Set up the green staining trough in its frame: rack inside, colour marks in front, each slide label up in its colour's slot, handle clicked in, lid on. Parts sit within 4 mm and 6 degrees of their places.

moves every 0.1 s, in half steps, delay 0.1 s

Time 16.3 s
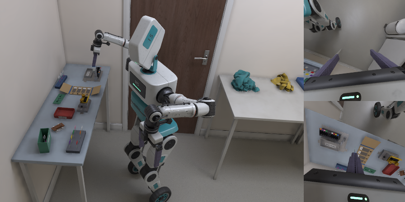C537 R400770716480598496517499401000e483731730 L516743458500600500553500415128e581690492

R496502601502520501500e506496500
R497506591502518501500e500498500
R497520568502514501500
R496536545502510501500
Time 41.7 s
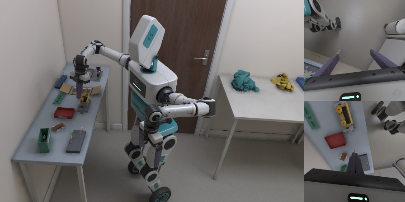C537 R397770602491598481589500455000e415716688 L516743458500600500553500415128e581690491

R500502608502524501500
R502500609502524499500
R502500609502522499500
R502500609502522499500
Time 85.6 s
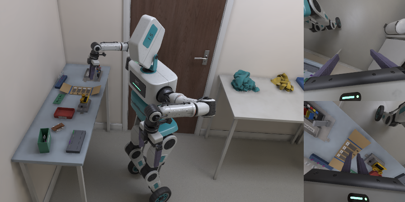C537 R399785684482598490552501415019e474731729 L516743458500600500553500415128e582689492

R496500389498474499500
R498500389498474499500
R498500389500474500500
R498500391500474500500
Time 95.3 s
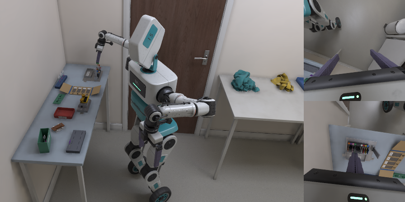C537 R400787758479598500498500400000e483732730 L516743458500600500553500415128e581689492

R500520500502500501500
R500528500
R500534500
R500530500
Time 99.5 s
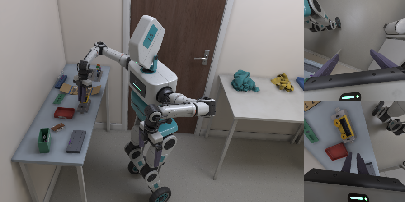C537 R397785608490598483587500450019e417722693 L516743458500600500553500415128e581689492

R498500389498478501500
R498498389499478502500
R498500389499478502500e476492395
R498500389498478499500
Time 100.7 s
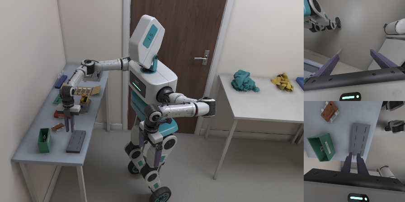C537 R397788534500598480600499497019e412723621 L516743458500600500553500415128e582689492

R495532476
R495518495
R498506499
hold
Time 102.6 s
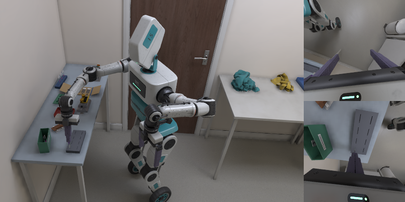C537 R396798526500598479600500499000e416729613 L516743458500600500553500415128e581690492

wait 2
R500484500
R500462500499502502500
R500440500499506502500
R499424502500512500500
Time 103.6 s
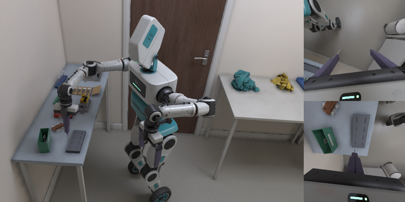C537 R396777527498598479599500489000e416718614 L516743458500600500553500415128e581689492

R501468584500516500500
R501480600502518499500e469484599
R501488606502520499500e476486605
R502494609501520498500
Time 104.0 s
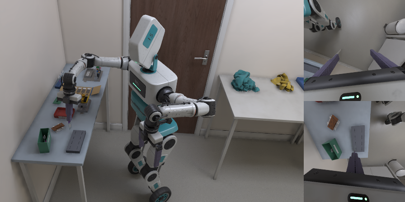C537 R396769544494598480597501475000e409713632 L516743458500600500553500415128e581689492

R504500609501520498500
R502502609502520499500
R502502609502518499500
R502502609501518498500e513502599
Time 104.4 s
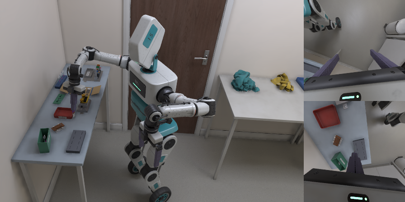C537 R396768568491598481592501460000e406713656 L516743458500600500553500415128e581689492

R502502611501520498500
R502502611502520499500
R502500609502520499500
R502500609502518499500
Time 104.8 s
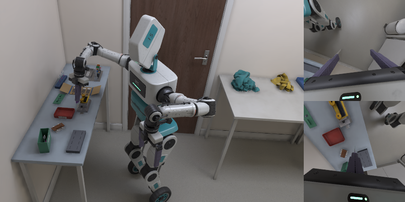C537 R397768593488598482585501447000e411715679 L516743458500600500553500415128e581689492

R502502609502518499500
R502502609501520498500
R502500609501520498500
R500500608502520501500
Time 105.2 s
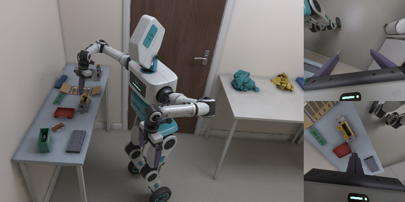C537 R397768617486598484576500435000e421719699 L516743458500600500553500415128e581689492

R500500608502520501500
R503500607502520499500
R503500607502520499500
R502500609500520500500e580532546
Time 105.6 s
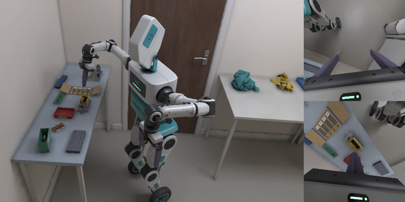C537 R397768641484598486565500424000e438725716 L516743458500600500553500415128e581689492

R502500609500518500500e577534537
R502500609502518499500e569528528
R500500608502520499500e566526523
R503502607502520501500e569518520
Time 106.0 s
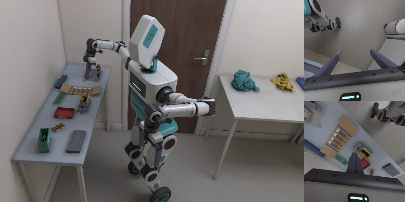C537 R398768665482598489553500415000e455732725 L516742458500600500553500415128e581689492

R503500607502520501500e572496518
R502500609502520501500e574478517
R502500609502520501500e566476510
R500498608502520501500
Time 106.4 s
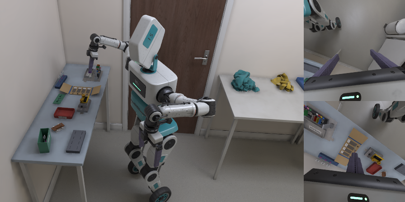C537 R398768690481598492539500408000e472732729 L516743458500600500553500415128e581690492

R500500608502520501500
R502502609500520500500
R502500609500520500500
R503500607502520501500e515502500
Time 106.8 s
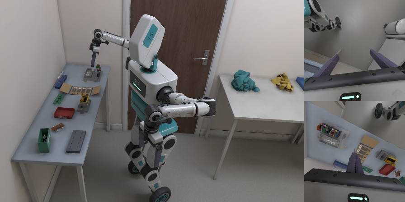C537 R399768714480598494525500403000e481730730 L516743458500600500553500415128e582689491

R503500607502520501500e502502501
R502502609502520501500
R503504607502520499500
R501510604502520499500
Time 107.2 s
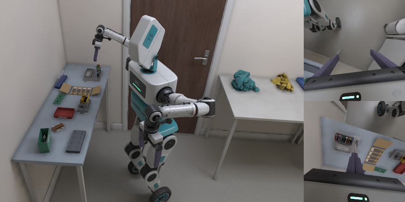C537 R399768738479598497510499400000e483730730 L516743458500600500553500415128e581690492

R501520598502514501500
R501528585502508501500
R499542556502504501500
R498552530
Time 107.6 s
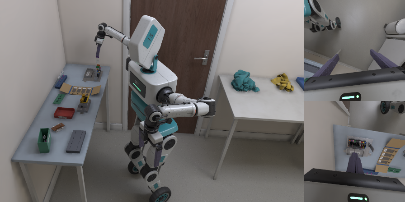C537 R400772760479598499499499400000e479728730 L516743458500600500553500415128e581690492

R497554512
R498550501
R498536499
R500518500
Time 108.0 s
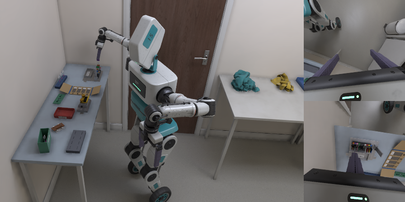C537 R400784764479598500498500400000e479731730 L516743458500600500553500415128e581690492

R501506498
hold
hold
hold
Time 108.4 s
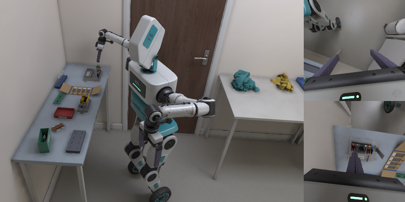C537 R400786764479598501498500400000e480732730 L516743458500600500553500415128e581690492

hold
hold
hold
R498500499
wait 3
R498504499
R498508499499500502500
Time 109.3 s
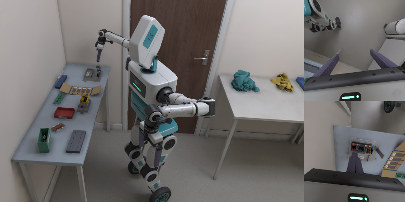C537 R400786764479598501498500400000e480732730 L516743458500600500553500415128e581690492

R498514499
R500520500
R500528500
R500536500
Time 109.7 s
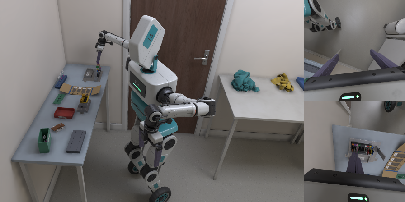C537 R399790764478598500498500400000e480733730 L516743458500600500553500415128e581690492

R500534500e501518498
R500524500500498500510
R500512500500498500509
R500504500
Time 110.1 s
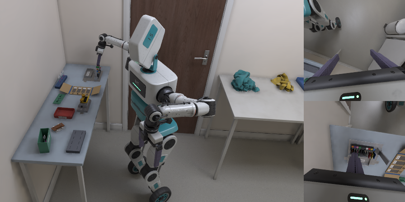C537 R399796764478598500499500400000e481736729 L516743458500600500553500415128e581689492

hold
hold
hold
R501482498
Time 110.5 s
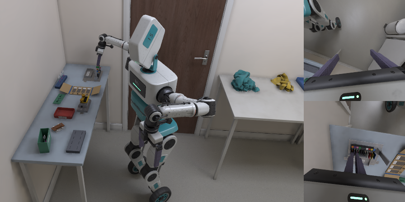C537 R399797764478598500499500400008e480736729 L516743458500600500553500415128e581689492

R500462492500496500500
R503458468501490498500
R503462438502484499500
R504470414502480499500
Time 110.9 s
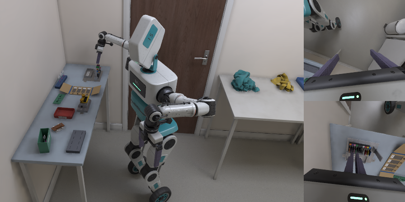C537 R400789759479598500505501400008e481734729 L516743458500600500553500415128e581689492

R506480398501478496500
R506490393501478496500
R504496391501478498500e511506499
R505500389501478498500e504508499
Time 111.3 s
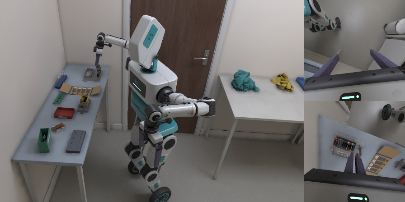C537 R401785736481598499521503402008e487733729 L516743458500600500553500415128e581689492

R507502390501478496500e494502500
R507502396501478496500e487500501
R504500405499480498500e481498501
R501500430499486498500e481500501
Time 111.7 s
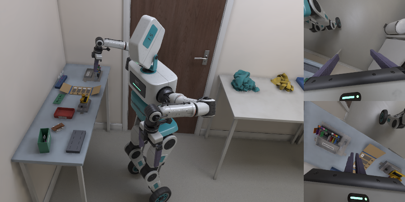C537 R402785713483598498537505407008e486734729 L516743458500600500553500415128e581689492

R502502455500490500500
R500502477
R501500496498500499500
hold
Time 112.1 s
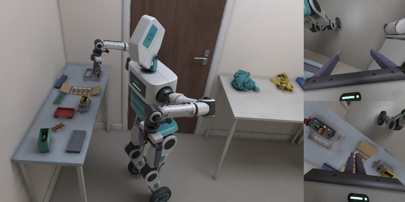C537 R403785705483599497542505409008e484734730 L516743458500600500553500415128e581689492

hold
B501500500
B508500495
R498500499 B521500485
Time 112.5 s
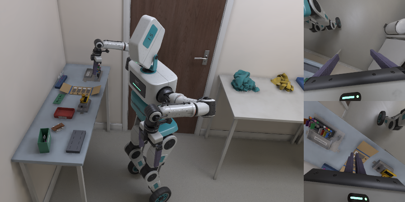C537 R403785705483599497542504409008e484734729 L516743458500600500553500415128e581689491

B536499474
R496502499 L492504498 B548498466
R498502499 B555498461
B557498459
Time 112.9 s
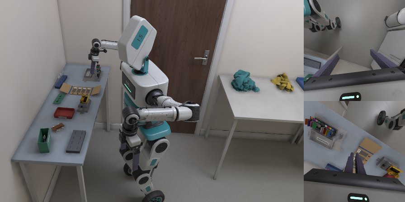C537 R396785707483599498534504406008e480734725 L487743450500600500546500411128e560690481

B554498461
L500498500 B547499466
B536499473
B522499483
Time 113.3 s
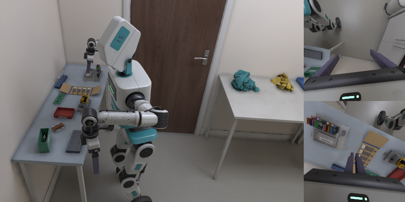C537 R388785709483599500523504403008e474734718 L449743444501600500535500406128e524689466

R502500501 L506498502
hold
hold
hold
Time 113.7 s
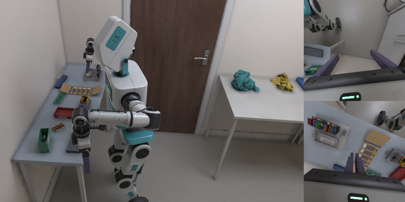C537 R388785710483599500521504402008e472734717 L444742445500600500533500406128e515689463

R498500499
hold
hold
hold
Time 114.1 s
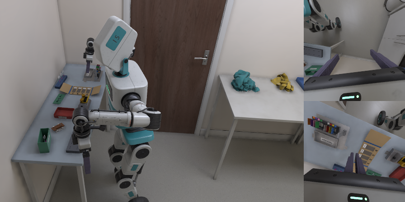C537 R388785710483599500521504402008e472734717 L444743444500600500533500406128e515689463

R499500498500500500506
R497500480500496500500
R493500459501490498500
R486500432501484498500
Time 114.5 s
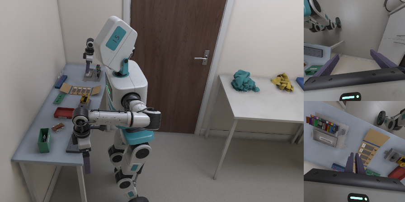C537 R387785707483599500523504403008e472734717 L444743444500600500533500406128e515689463

R483500408502480499500
R483500399503478497500e445496509
R482500397501476496500e433496510
R480502396501476498500e426490506
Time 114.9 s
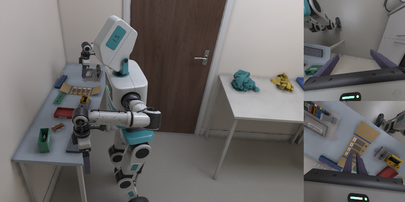C537 R383785687485599500538505408014e462732718 L444742444500600500533500406128e515689463

R482502395501476496500e413490500
R482498397501476498500e405484491
R482500397501476498500
R482500397501476498500
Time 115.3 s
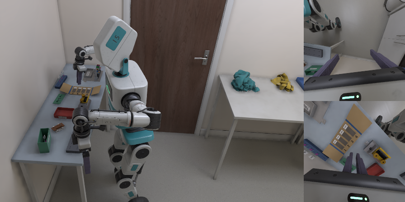C537 R379786664487599499555506417014e443729718 L444743444500600500533500406128e515689463

R482500397501476498500
R482500397499478496500
R482500397499478496500
R482500397501476498500e402484437
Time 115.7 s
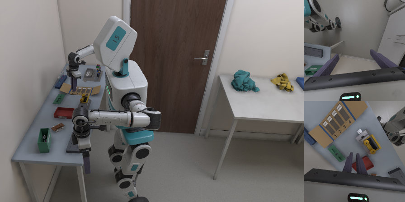C537 R375785641491600498569505428014e418726711 L444743444500600500533500406128e515689463

R482500397501476498500e408484430
R482500397501476498500e416486424
R482502397501476498500e424490418
R482500397501476498500e432492412
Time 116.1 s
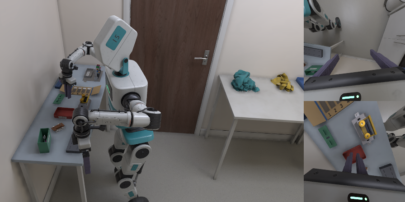C537 R371786618493600498581504442014e397723694 L444743444500600500533500406128e515689463

R482498397501476498500e440492406
R482498397500476500500
R482500397500476500500
R482500397501478498500
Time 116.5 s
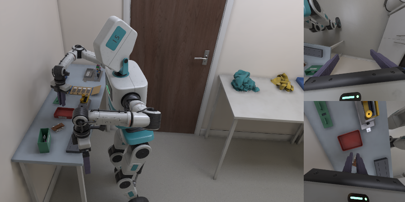C537 R367786595495600498591504458014e383721673 L444743444500600500533500406128e515689463

R482500397501478498500
R481502399501476498500
R481502399501476498500e490496397
R479500398500476500500e498496398
